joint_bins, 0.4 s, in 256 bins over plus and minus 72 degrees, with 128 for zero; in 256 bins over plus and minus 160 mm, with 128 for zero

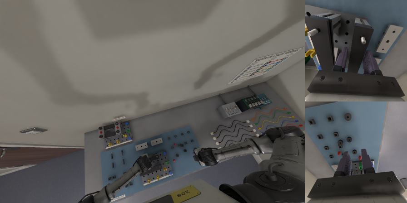R joints 15 66 -99 122 8 -56 -2, 88 -310 184, 0 0 -100, -100 -3 0, 28. L joints 2 22 -73 99 9 -78 -19, 162 52 115, 0 -1 -100, 100 -2 0, 40. Torso joints 743. Base. Camera 218 -19 1011, 41 -13 -90, -30 -95 0

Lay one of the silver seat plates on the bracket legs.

128 128 128 128 128 128 128 76 135 129 133 133 137 121 123 159 128 128 128 128
